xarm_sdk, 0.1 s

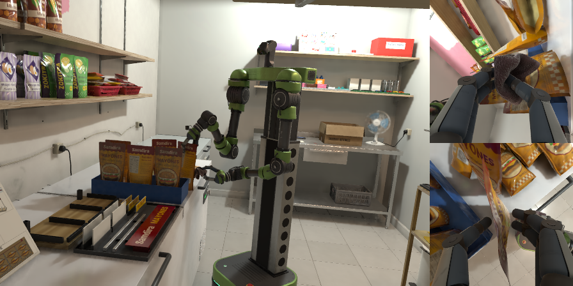R 470 -173 1081, 10 -41 -91, -97 -24 0, 34, tips 0 -26 145, 12 26 146, -12 25 147. L 342 -182 941, 80 -51 32, 52 30 -80, 0, tips 0 11 145, 12 -7 147, -12 -5 147. Base. Camera 1457 1576 1477, -55 -82 -17, -83 55 6
right.set_servo_cartesian([470.5, -173.0, 1080.7, 180.0, -25.0, -75.9])
right.set_gripper_position(228)
right.move_thumb(0.0, -25.5, 145.2)
right.move_index(11.5, 26.3, 146.2)
right.move_middle(-11.5, 24.5, 146.5)
left.set_servo_cartesian([342.3, -181.8, 940.6, -68.0, 29.9, -111.0])
left.set_gripper_position(2)
left.move_thumb(0.0, 11.1, 144.8)
left.move_index(11.5, -7.2, 147.4)
left.move_middle(-11.5, -5.4, 147.0)
base.move(0.0, 0.0, 0.0)

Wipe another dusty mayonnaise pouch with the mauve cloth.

right.set_servo_cartesian([472.4, -170.1, 1076.0, 179.9, -25.0, -72.8])
right.set_gripper_position(231)
right.move_thumb(0.0, -26.5, 145.2)
right.move_index(11.5, 25.3, 146.2)
right.move_middle(-11.5, 25.5, 146.5)
left.set_servo_cartesian([342.6, -181.7, 940.5, -68.0, 30.0, -111.0])
left.set_gripper_position(0)
left.move_thumb(0.0, -10.3, 133.8)
left.move_index(11.5, 13.2, 136.9)
left.move_middle(-11.5, 12.9, 138.1)
